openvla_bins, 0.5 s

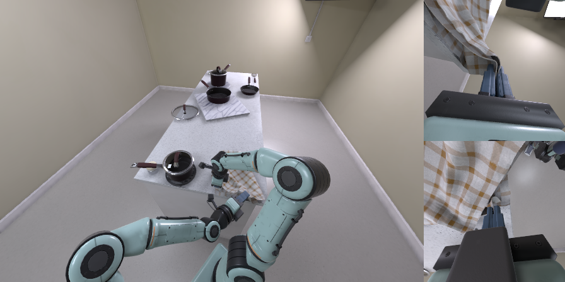R 27 229 741, -5 66 75, -22 73 -65, 2. L 148 243 628, 72 -26 64, 25 -77 -59, 7. Camera 1623, 0 -72 -69

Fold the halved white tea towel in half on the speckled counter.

126 141 138 127 129 130 0 128 128 128 128 128 128 15
